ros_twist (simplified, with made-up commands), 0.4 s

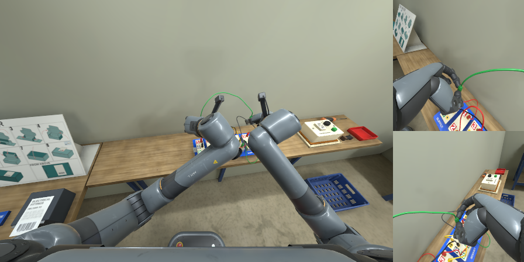R 541 -231 238, 59 41 -70, 43 -89 -15, 0, tips 17 36 108, 25 57 109, 6 45 63, -14 43 56. L 531 -18 226, 63 -34 -70, -30 -94 18, 0, tips 17 -37 108, 25 -58 109, 6 -46 63, -14 -43 57. Base. Head 0 48. Camera 129 0 623, 67 0 -74, 0 -100 0

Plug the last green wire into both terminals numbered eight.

right_twist: {linear: {x: 0.001, y: 0.008, z: -0.001}, angular: {x: 0.00, y: 0.00, z: 0.06}}
right_gripper: {position: 0.000}
right_thumb: {thumb_x: 0.000, thumb_y: 0.000, thumb_z: 0.000}
right_index: {index_x: 0.000, index_y: 0.000, index_z: 0.000}
right_middle: {middle_x: 0.000, middle_y: 0.000, middle_z: 0.000}
right_ring: {ring_x: 0.000, ring_y: 0.000, ring_z: 0.000}
left_twist: {linear: {x: -0.046, y: -0.020, z: -0.159}, angular: {x: 0.00, y: 0.00, z: 0.00}}
left_gripper: {position: 0.000}
left_thumb: {thumb_x: 0.000, thumb_y: 0.000, thumb_z: 0.000}
left_index: {index_x: 0.000, index_y: 0.000, index_z: 0.000}
left_middle: {middle_x: 0.000, middle_y: 0.000, middle_z: 0.000}
left_ring: {ring_x: 0.000, ring_y: 0.000, ring_z: 0.000}
cmd_vel: {linear: {x: 0.000, y: 0.000}, angular: {z: 0.000}}
head: {pan: 0.00, tilt: 0.00}
